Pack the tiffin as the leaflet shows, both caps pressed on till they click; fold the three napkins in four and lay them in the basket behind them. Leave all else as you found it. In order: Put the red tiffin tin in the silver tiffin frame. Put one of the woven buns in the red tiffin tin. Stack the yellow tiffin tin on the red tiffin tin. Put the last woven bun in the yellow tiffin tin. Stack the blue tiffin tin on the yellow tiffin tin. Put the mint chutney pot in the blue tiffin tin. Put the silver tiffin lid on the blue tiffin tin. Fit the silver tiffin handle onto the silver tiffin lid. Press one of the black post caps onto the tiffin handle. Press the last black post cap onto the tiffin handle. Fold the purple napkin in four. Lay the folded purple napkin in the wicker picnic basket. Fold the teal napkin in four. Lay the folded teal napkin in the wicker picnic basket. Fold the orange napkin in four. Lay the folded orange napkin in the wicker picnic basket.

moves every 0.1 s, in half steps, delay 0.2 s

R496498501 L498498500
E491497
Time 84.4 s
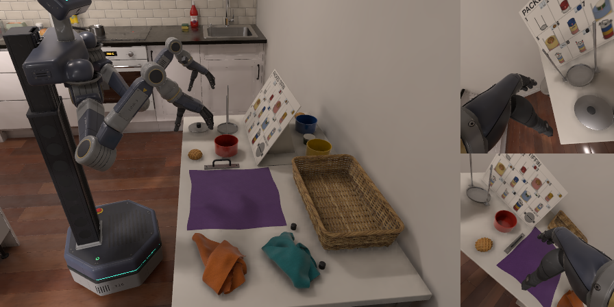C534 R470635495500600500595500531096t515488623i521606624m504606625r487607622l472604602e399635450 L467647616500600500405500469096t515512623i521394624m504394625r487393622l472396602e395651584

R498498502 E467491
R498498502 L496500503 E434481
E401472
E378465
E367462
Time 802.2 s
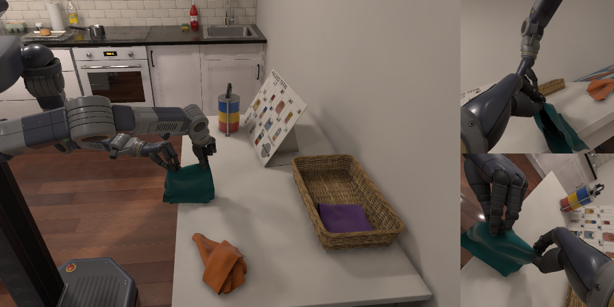C534 R480663474519597484492518598000t517542622i523557625m506556624r490543556l478542551e425581404 L454664472569558456437577502000t516461625i526452625m508450627r490457556l478458551e333670528

R497520516e504524518 L496522518488502497500
R494520518496500498500e502520520 L494520518488500497500e495494516
R495520516496500498500e500518522 L494520520488498497500e496494518
R494518518496500498500 L494520520486498495500e500492520
R497520516496500498500 L496520520486498495500e502492518
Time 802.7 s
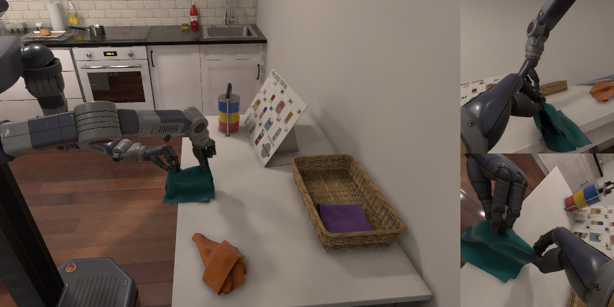C534 R480669479521596480492522597000t517542622i523557625m506556624r490543556l478542551e426586409 L453669477571550450439579492000t516461625i526452625m508450627r490457556l478458551e330669530

R497520516496498498500 L496520518484498497500e504494518
R497520514496500498500 L496522518482498496500e508494521
R497520516496500498500e498526518 L496522518482498496500e512494523
R497520516e498528518 L495520516482498496500e514492521
R495522514496498498500e498524522 L495522516482498494500e516492520
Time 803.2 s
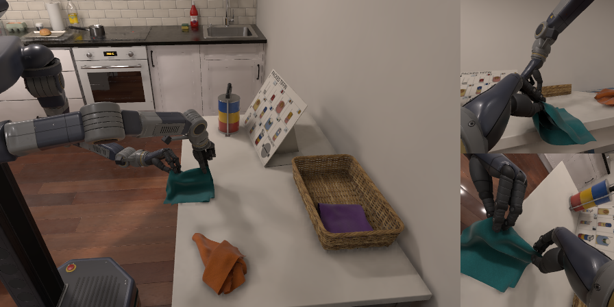C534 R479675483523595477492526596000t517542622i523557625m506556624r490543556l478542551e426590416 L453675483574539445442579479000t516461625i526452625m508451627r490457556l478458551e330667536

R497520514496500496500 L497522516482498494500e520494518
R495522516496500498500 L497522516482498496500e521496516
R497520512496500498500 L497522516484498497500
R495518510 L497518512486498497500
R497514508498500498500 L497514508488500497500
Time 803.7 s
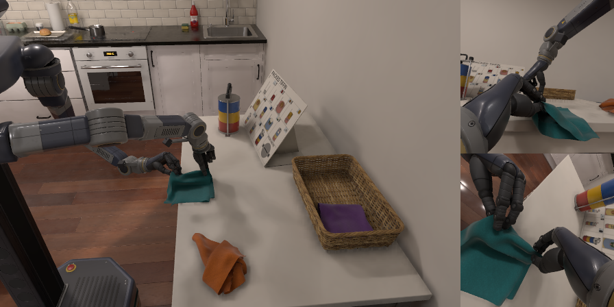C534 R479681488524593474492529595000t517542622i523557625m506556624r490543556l478542551e425596422 L452681488576527441446576465000t516461625i526452625m508451627r490457556l478458551e335665542

R496508504 L498510504492500499500
R496504502 L498504502496500500500
R498500500 L498500500
hold
R498498498
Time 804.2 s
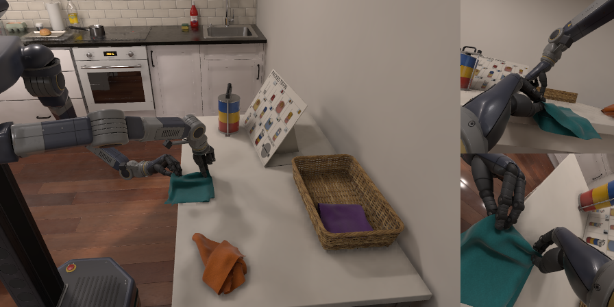C534 R479684490525593472492531595000t517542622i523557625m506556624r490543556l478542551e424599425 L452684490577521439447574459000t516461625i526452625m508451627r490457556l478458551e337665541

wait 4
R498498496 L498498496
hold
hold
hold
L498498500498500500500
L498500500496498500500
R496498500498500498500e500510500 L498500500496498500500
R496498502 L496500500494498501500
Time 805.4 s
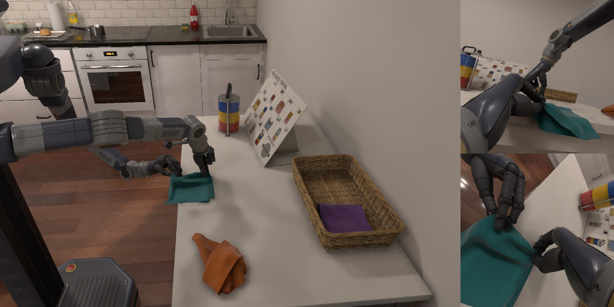C534 R479684490525593472492530595000t517542622i523557625m506556624r490543556l478542551e424599425 L452684490577520439447574458000t516461625i526452625m508451627r490457556l478458551e337665541

R498498502 L496500502490496501500
R498498504500498498500 L498500502488496501500
R496500504498498498500 L498500500488496501500
R496500504498498496500 L498498500488496501500
R498498504 L496500502488496503500
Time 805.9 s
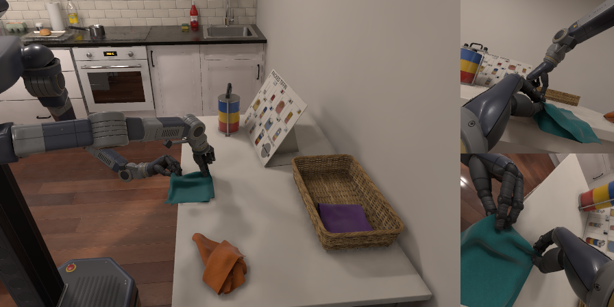C534 R479684490527592472492531595000t517542622i523557625m506556624r490543556l478542551e424600426 L452684490578516440448570451000t516461625i526452625m508451627r490457556l478458551e336666539

R498498504500500498500 L496500502488496503500e502500498
R496500504498500498500 L498498502488496501500
R496500504 L498500500488496501500e508500501
R498498504500500498500 L498500502488494501500
R498498504500498498500 L496500502488496501500e506500501
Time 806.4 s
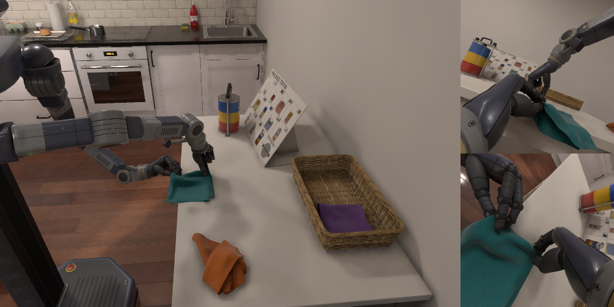C534 R479684492529591471492533594000t517542622i523557625m506556624r490543556l478542551e423600427 L452684491580511441449563441000t516461625i526452625m508451626r490457556l478458551e336667538

R496498504498498498500 L496500500488496503500
R496500504498500498500 L496500500488496503500e506502499
R496500504500500496500 L498498502490496501500
L498500500494496501500
R498498500 L498500500496498502500
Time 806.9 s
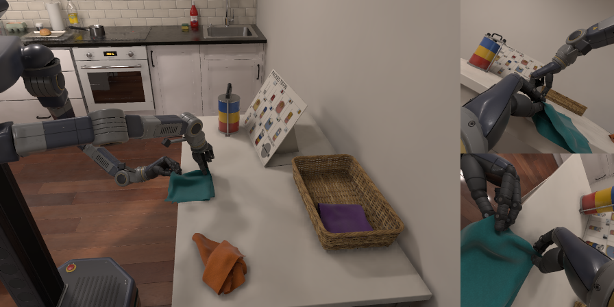C534 R478684494531590470492534594000t517542622i523557625m506556624r490543556l478542551e422600429 L452684492583505444450554432000t516461625i526452625m508451626r490457556l478458551e337667538

R498498498498500500500 L498498500496500500500
R498498500
hold
hold
hold
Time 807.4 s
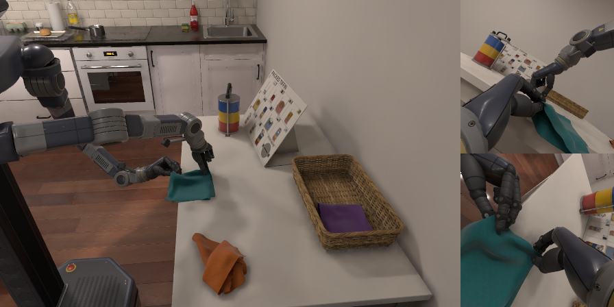C534 R478684494532590469492535593000t517542622i523557625m506556624r490543556l478542551e422600430 L452684492583503445451551429000t516461625i526452625m508451626r490457556l478458551e337667537

hold
R497496494502500500500 L498496496502500500500
R499494492 L499494494506500501500
R499488488502500500500 L499490490510502501500
R499484486504500502500 L499484486514504501500
R500478480506502503500 L500478482520504500500e504492518
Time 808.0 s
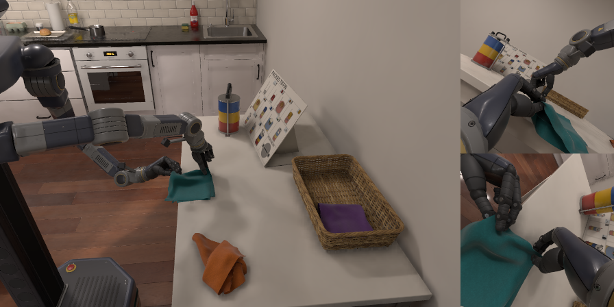C534 R478684494532590470492534594000t517542622i523557625m506556624r490543556l478542551e423600429 L452684492583504445451552430000t516461625i526452625m508451626r490457556l478458551e337667537

R500476476506502505500 L500474478524504500500e510488525
R500474474506502505500 L500474476524506502500
R500476476506500505500 L500474476524506502500
R500476476506500505500 L500474478526506500500
R500476476506502505500 L500474478526506500500
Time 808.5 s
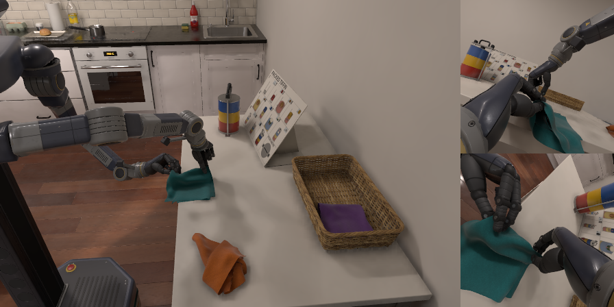C534 R479679489529592474492530595000t517542622i523557625m506556624r490543556l478542551e425595421 L452679487581516443447563443000t516461625i526452625m508451626r490457556l478458551e338665542

R500476476506502505500 L500476478524506502500
R500476476506502505500 L500476480524506502500
R500476476506502505500 L500476480526506500500
R500478478506500505500 L500476478526506500500
R500480480504500504500 L500476478524506502500e499504494
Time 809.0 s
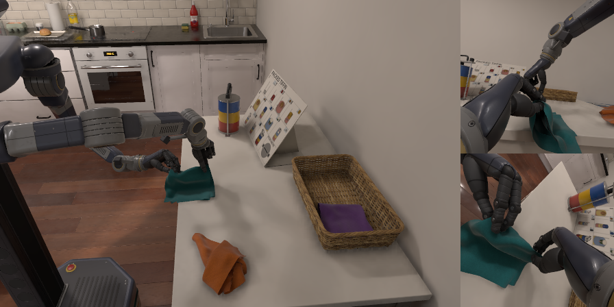C534 R479673483525594478492524597000t517542622i523557625m506556624r490543556l478542551e426591413 L453673481577531444444573462000t516461625i526452625m508451627r490457556l478458551e336664543

R500480478504500502500 L500476480524508504500e502502496
R500478480504500502500 L500478478524510504500
R500478480 L500478478524508504500
R498480480504500502500 L500480480524508504500
R498480480 L498478480524510502500
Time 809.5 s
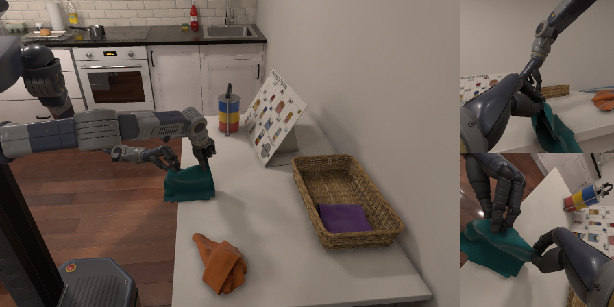C534 R480667478522596482491520598000t517542622i523557625m506556624r490543556l478542551e427589405 L453668476572545448440578485000t516461625i526452625m508451627r490457556l478458551e335666540

R500480482504502502500 L498478478524510502500e498520436
R500480482504502502500 L500478480524508504500e511516447
R500480482504500502500 L502480482524508504500e518512457
R500480482 L500480480524508504500e522510460
R500480482502500502500 L500478478524510504500e525510450
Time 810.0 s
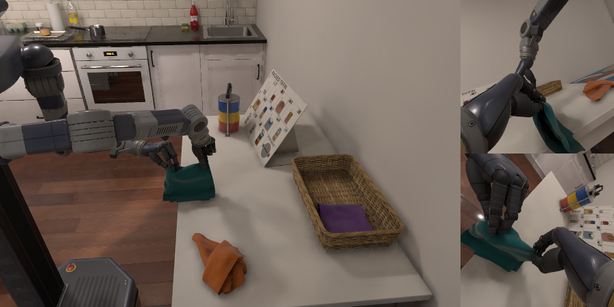C534 R480662473520597485492517598000t517542622i523557625m506556624r490543556l478542551e426586400 L453663471567559454437577508000t515461625i526452625m508451627r490457556l478458551e333671524

R500482480504500502500 L500478478524508504500
R500482480504500502500 L498482476524508504500i495509496
R498482478504500502500 L498484476524508504500e520496369
R498482478504500502500 L498482476524508504500e524484364
R500484478 L496482474526506504500e527476382
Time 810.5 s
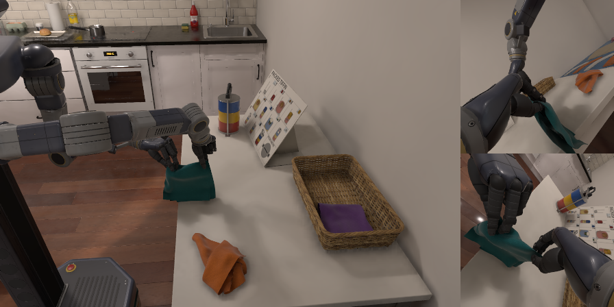C534 R481657468518598488491514599000t517542622i523557625m506556624r490543556l478542551e425584394 L454658466561571464435570530000t515461625i525452625m508450627r490457556l478458551e338674507

R500484478502502502500 L500482476526502504500i496510496e527470400
R500484478504502502500 L500482474526502504500e522466412
R500484478504500500500 L501482472526500504500e519466425
R498484476504500500500 L501484472526500504500e516464431
R498484474 L499484470526500504500e512460433
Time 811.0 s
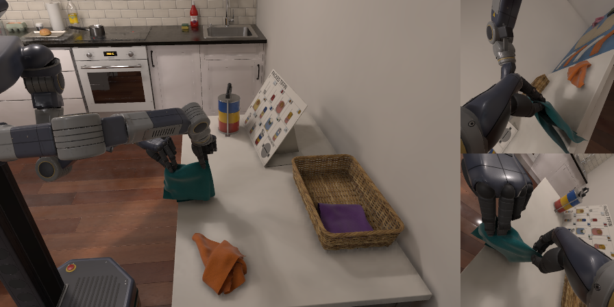C534 R481653462516598491492510599000t517542622i523557625m506556624r490543556l478542551e424583388 L454654459556580479435559548000t515461625i525452625m508450627r490457556l478458551e344667477

R500486474502500502500 L499484470524500502500e509464445
R500488480 L498486476520500502500e507474463
R499490484502500500500 L500488482516500503500e508480475
R497492490 L499492490512498501500e506482480
R499496494 L499496494508498501500e500486482
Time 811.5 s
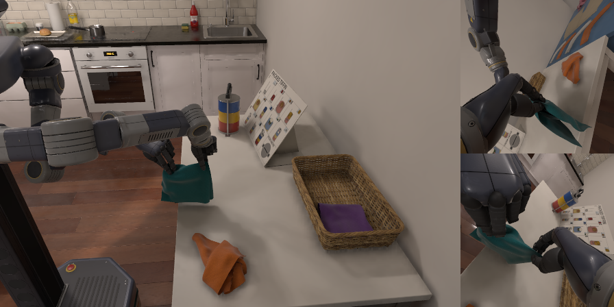C534 R481649455515599494492508599000t517542622i523557625m506556624r490543556l478542551e423582383 L455650452554584498433544559000t515461625i525452625m508450627r490457556l478458551e347658461

Le501490488
hold
L498498502
hold
hold
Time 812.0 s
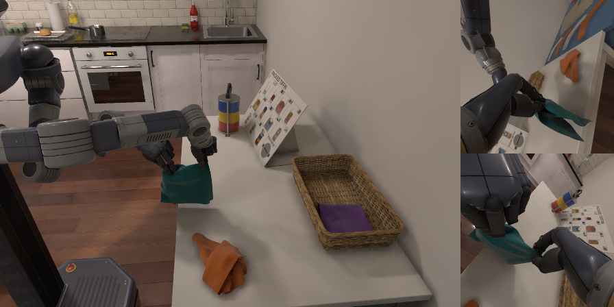C534 R481648453515599494492507599000t517542622i523557625m506556624r490543556l478542551e422581381 L455650450553585504432539562000t515461625i525452625m508450627r490457556l478458551e347655458

hold
R496498504 L496500504
hold
R498498504
hold
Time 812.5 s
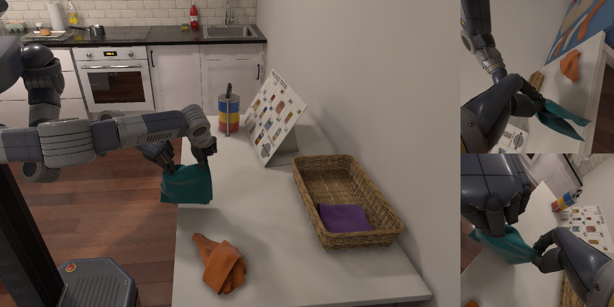C534 R481649454515599494492507599000t517542622i523557625m506556624r490543556l478542551e422581381 L455650450553585504432540561000t515461625i525452625m508450627r490457556l478458551e347655458

hold
hold
hold
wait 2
R498500502 L498502504
R498504504 L498504504
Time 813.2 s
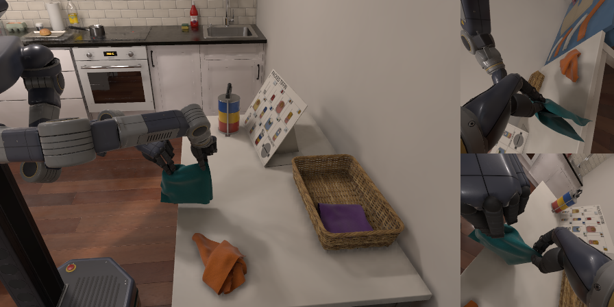C534 R481648454515599494492507599000t517542622i523557625m506556624r490543556l478542551e422581382 L455650451553585504432540562000t515461625i525452625m508450627r490457556l478458551e347655458

R497510506 L497508506
R497514508498500500500 L497514508500502500500
R497518512496500500500 L497518512
R494518518494500499500 L499518516498500500500
R494516522494500499500 L496516520492500499500
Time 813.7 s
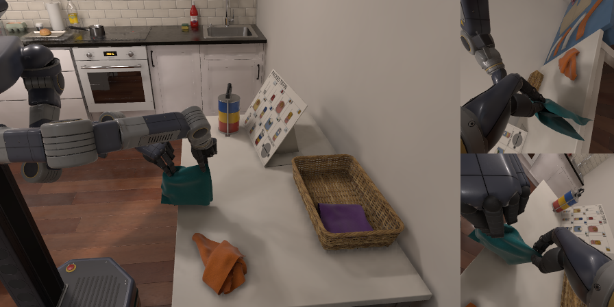C534 R481651455515599493492508599000t517542622i523557625m506556624r490543556l478542551e423583382 L455652452553585503432539562000t515461625i525452625m508450627r490457556l478458551e346657459

R496512522494498497500 L496512522486500497500
R496508526494498497500 L496510526484500497500
R495506528494500497500 L495508530484502497500
R493506530494500497500 L495506532482502496500
R493506530494500495500 L495506532482500496500
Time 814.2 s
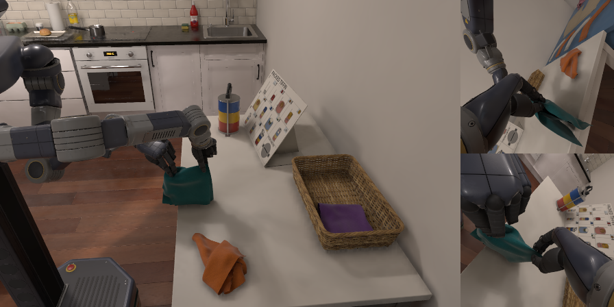C534 R481655461516598488491513599000t517542622i523557625m506556624r490543556l478542551e424583388 L454656457554584495433547558000t515461625i525452625m508450627r490457556l478458551e345661465

R495504532494500495500 L493508530482500498500
R495506530494500497500 L494508528484500499500
R495508528494500497500 L495508528484500497500
R494510526494500497500 L496510526484500495500
R494512524494500497500 L494514526484500497500
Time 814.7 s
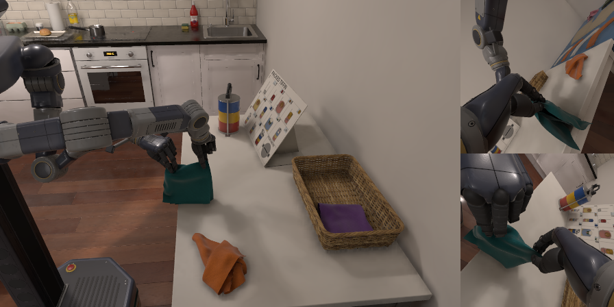C534 R480657468518597483492519598000t517542622i523557625m506556624r490543556l478542551e425583396 L454658464556581483434556551000t515461625i525453625m508450627r490457556l478458551e343666474

R494514524496498496500 L494516526484500497500
R496514522496498496500 L496518524484500495500
R496516522496500498500 L496518522484500495500
R496518520496500498500 L496518524484500497500
R494520520496500498500 L496520524484500497500
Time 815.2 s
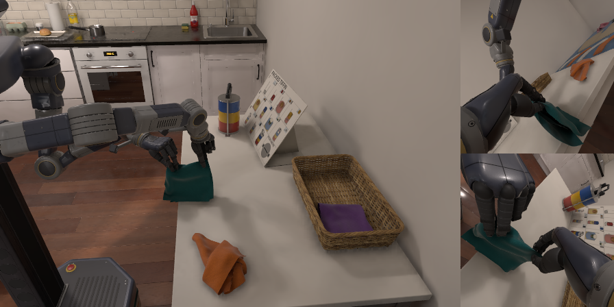C534 R480661475521595478491524597000t517542622i523557625m506556624r490543556l478542551e426584404 L453662471560574470437567540000t515461625i525453625m508451627r490457556l478458551e339670484

R496518520496500496500 L494520522486500495500
R496518520496500496500 L494520522486500495500
R494520520496498498500 L494522520484500497500
R494520518494498497500 L496522520484500497500
R494520518 L496520520484500495500
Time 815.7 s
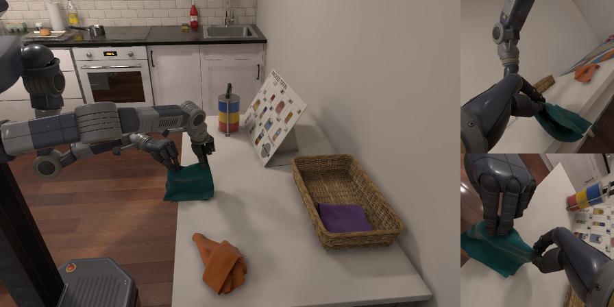C534 R479667480523594475492528596000t517542622i523557625m506556624r490543556l478542551e426587411 L453667477562567459440574530000t515461625i525453625m508451627r490457556l478458551e336670486

R496518518496500496500 L494520520484498495500
R497520516 L494520518484494497500
R497518516498498496500 L494520518486492497500
R495518516496498496500 L496518518484492497500
R494518518 L497518516484492497500
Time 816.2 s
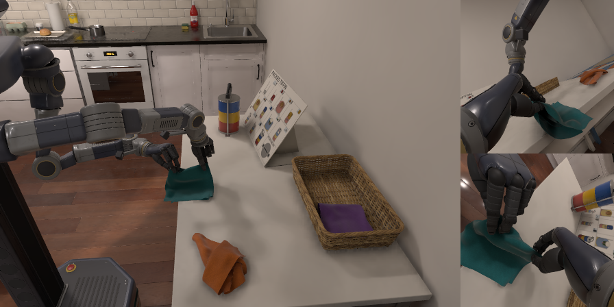C534 R479672485526592472492531595000t517542622i523557625m506556624r490543556l478542551e425591418 L452673482566557452443580517000t515461625i525453625m508451627r490457556l478458551e335669482

R495518516498500498500 L495520516484492497500
R497520516498498496500 L495520516484492497500
R497520514496498496500 L496520518484492497500
R497518514496500496500 L497520516484492497500
R495520514498500496500 L497520516484490497500
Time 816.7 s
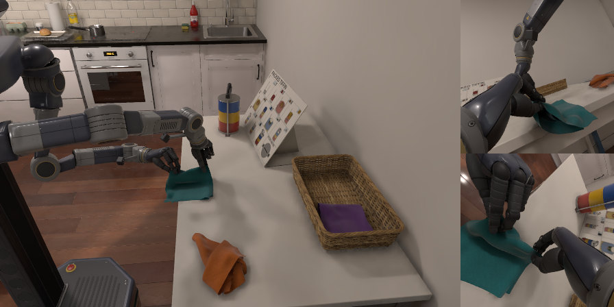C534 R478677489529591470492534594000t517542622i523557625m506556624r490543556l478542551e424595423 L452678486571548449445583501000t515461625i525453625m508451626r490457556l478458551e336667477

R495520514498498496500 L495520514484492497500
R497514512 L495518512488492497500
R497512508498500498500 L497514508490494499500
R496508504 L498508504492496499500
R496504504 L498504502
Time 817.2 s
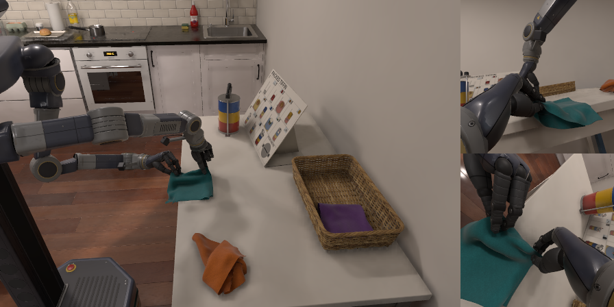C534 R478683493532589468492536593000t517542622i523557625m506556624r490543556l478542551e422599429 L451683491577538449448584484000t515461625i525453625m508451626r490457556l478458551e338666475

hold
L498498500
L498498500
hold
R498498498
hold
R498498496 L498498498
L498498496
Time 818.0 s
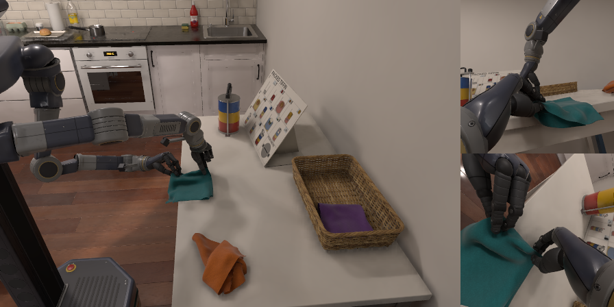C534 R478684494532589467492537593000t517542622i523557625m506556624r490543556l478542551e422600431 L451684492578537449448584481000t515461625i525453625m508451626r490457556l478458551e339666474

R498498496
hold
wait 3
L498498500
Lt502478491i496508497m497510494r500500501l500500501
L500496500t501487495i498501499m498503496r500502503l500500503
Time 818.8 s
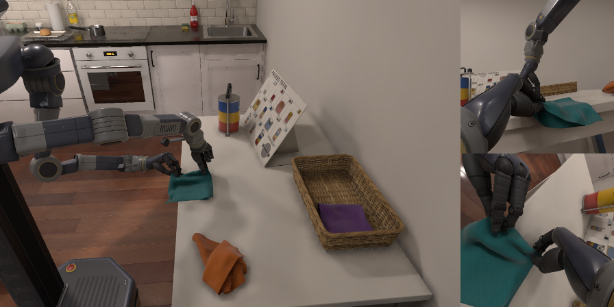C534 R478684494532589467492537593000t517542622i523557625m506556624r490543556l478542551e422600430 L451684491578537449448584481000t515461625i525453625m508451626r490457556l478458551e339666474

Lt500498498i499493500m500495498r500501505l501502507
L500496500t501504499i501488501m502489500r500502505l501502504
L498494500t501504500i500488501m501492500r500501504l500501503
L498494500t501508500i500489499m501491500r500500502l500500502
L496496500t500507500i500494499m500494500r500500502
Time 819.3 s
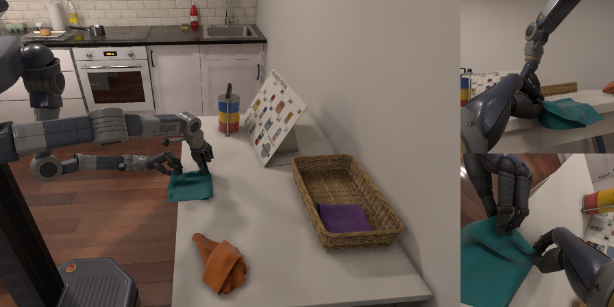C534 R478684494532589467492537593000t517542622i523557625m506556624r490543556l478542551e422600430 L452684492578537449448584481003t515462624i524444625m506444625r490459561l479460556e339666474

L494496501t500506500i500496499m500495500r500500502l500500502
L490494501t500506500i500495500m500494500r500500502
L486494501i500496501m500496500r500500502
L484494501t500505500i500496500m500496500l501501501
L482496500i500498500
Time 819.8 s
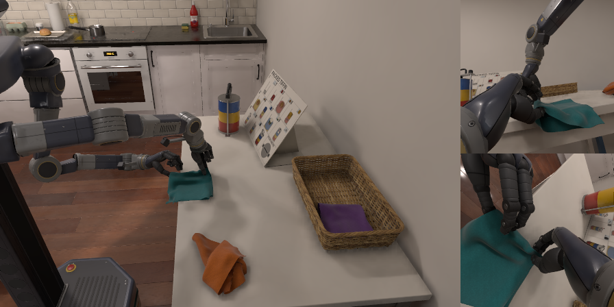C534 R478684494532589467492537593000t517542622i523557625m506556624r490543556l478542551e422600430 L450683492578537449448584481023t515472624i524434625m506434625r490459565l478460559e339666474

L482498502i500498500m500498500
L480498502
L480498500t500501500m500498500
L480498500t500501500i500499500m500499500
L480498502t500502500i500499500m500499500
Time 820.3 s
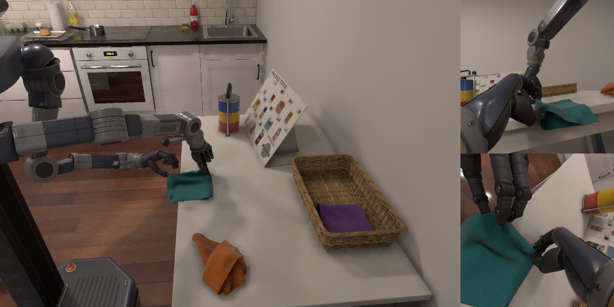C534 R478684494532589467492537593000t517542622i523557625m506556624r490543556l478542551e422600430 L446682493578537449448583481030t515476624i524431625m506430625r490459566l479461560e337664471

L480498502i500499500
L480500502i500499500m500499500
L480500502i500499500
L480498500t500501500i500499500m500499500
L482498500
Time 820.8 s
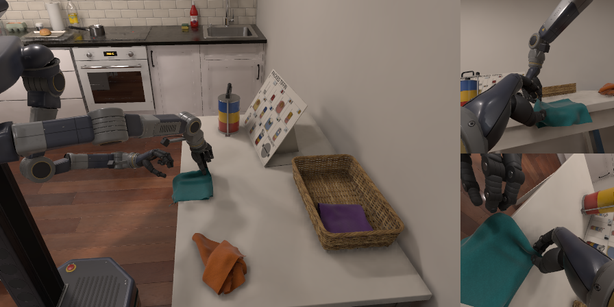C534 R478684494532589467492537593000t517542622i523557625m506556624r490543556l478542551e422600430 L441682493578537449448584481033t515477624i524429625m506429625r490459566l479461560e335663469

L486498499
L492498499
L494500501
hold
hold
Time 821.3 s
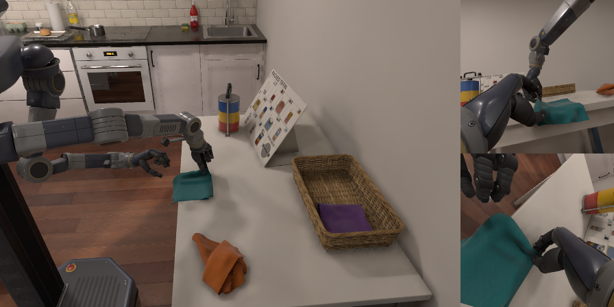C534 R478684494532589467492537593000t517542622i523557625m506556624r490543556l478542551e422600430 L437682494578537449448584481035t515478624i524428625m506428625r490459566l479461560e334662467

L498498498
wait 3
Rt500512495
R498496498t500511496i499493498m499495498
Rt500510496i499494498r500500501l500500501
R498496498502500500500t499503499i500497499m500498499r500499504
R498494498t499493501i500503500m500504501r500498508l501499504
Rt498490502i500505500m500506501r500499506l501498505
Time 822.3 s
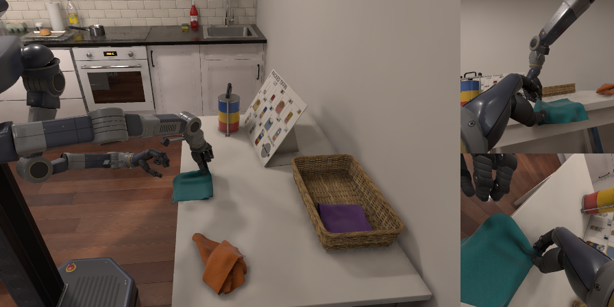C534 R478684493532589467492537593000t517542622i523557625m506556624r490543556l478542551e422600430 L437682494578537449448584481035t515478624i524428625m506428625r490459566l479461560e334662467

R498496498t498486502i500508501m500509501
R498496498502500500500t499492501m500505501r500500502
R498494498t500494500i500505500m500505500r500500502l500500502
hold
R496494498502500500500t500496500i500504500m500504500r500499502l500500502
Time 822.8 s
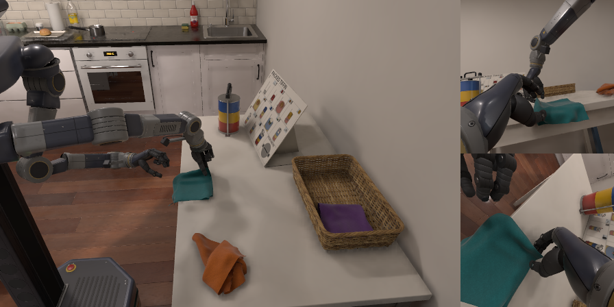C534 R478683493532590469492535593021t514529624i523565626m506565625r490541564l478540557e423599429 L437682494578537449448584481035t515478624i524428625m506428625r490459566l479461560e334662467

R496488498504500500500t500497500
R498484496506502501500t500496500i500504500m500503500
R496484496506502503500
R496482496506502503500t500497500i500503500m500503500l501499501
R496482496506502503500
